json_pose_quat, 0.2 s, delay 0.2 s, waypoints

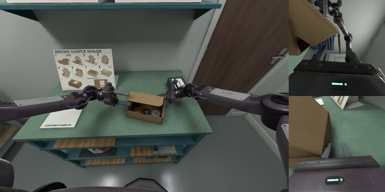R 638 -40 47, 11 86 -50, 99 -12 0, 33. L 485 128 181, -12 -99 1, -6 2 100, 70. Base. Head 6 46. Camera 137 9 576, 69 7 -72, 10 -100 0
{"right": {"position": [0.638, -0.040, 0.047], "rotation": [0.330, -0.650, -0.574, -0.372], "gripper": 0.033}, "left": {"position": [0.485, 0.128, 0.181], "rotation": [0.710, 0.701, -0.067, -0.020], "gripper": 0.070}, "base": [0.000, 0.000, 0.000], "head": [0.099, 0.801]}

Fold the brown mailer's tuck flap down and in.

{"right": {"rotation": [0.334, -0.647, -0.577, -0.370]}, "left": {"position": [0.492, 0.158, 0.181], "rotation": [0.709, 0.701, -0.070, -0.021]}, "base": [0.000, -0.001, 0.000]}
